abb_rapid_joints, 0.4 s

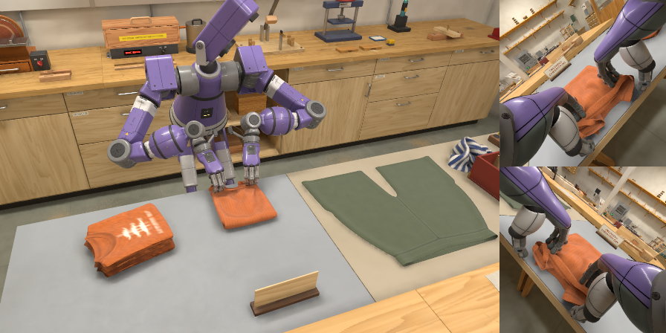R joints 69 40 -62 140 19 -92 60, 412 -57 833, 7 2 -100, 96 27 7, 45, tips 15 17 124, 21 77 125, 4 77 125, -12 77 122. L joints 86 47 -79 141 23 -86 73, 410 69 833, 7 -2 -100, -96 26 -8, 45, tips 15 -17 124, 21 -76 125, 4 -77 125, -13 -77 121. Torso joints 360. Base. Camera 1493 -324 1721, -76 28 -58, 33 94 2
T_ROB_R: MoveAbsJ [69.2,40.2,-61.6,139.9,19.5,-92.0,59.7], vmax, fine, tool0;
T_ROB_R: g_MoveTo 44.9;
T_ROB_R: Set_thumb [15.5,16.8,124.3];
T_ROB_R: Set_index [20.9,76.6,125.3];
T_ROB_R: Set_middle [3.9,76.9,125.1];
T_ROB_R: Set_ring [-12.2,76.7,121.8];
T_ROB_L: MoveAbsJ [86.2,47.2,-79.4,141.0,23.3,-85.8,73.2], vmax, fine, tool0;
T_ROB_L: g_MoveTo 45.0;
T_ROB_L: Set_thumb [15.1,-16.8,124.1];
T_ROB_L: Set_index [20.9,-76.5,125.3];
T_ROB_L: Set_middle [3.9,-77.0,125.1];
T_ROB_L: Set_ring [-12.6,-77.1,121.3];
Set_torso [360.4];
Set_base [0.0,0.0,0.0];

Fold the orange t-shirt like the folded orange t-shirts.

T_ROB_R: MoveAbsJ [71.7,38.7,-61.4,139.4,26.6,-96.6,60.1], vmax, fine, tool0;
T_ROB_R: g_MoveTo 45.1;
T_ROB_R: Set_thumb [15.5,16.4,124.3];
T_ROB_R: Set_index [21.0,77.0,125.4];
T_ROB_R: Set_middle [4.0,77.3,125.0];
T_ROB_R: Set_ring [-12.2,76.9,121.8];
T_ROB_L: MoveAbsJ [87.7,45.7,-77.9,140.3,31.9,-88.7,72.2], vmax, fine, tool0;
T_ROB_L: g_MoveTo 44.7;
T_ROB_L: Set_thumb [15.1,-16.6,124.0];
T_ROB_L: Set_index [20.9,-76.4,125.3];
T_ROB_L: Set_middle [3.9,-77.6,125.2];
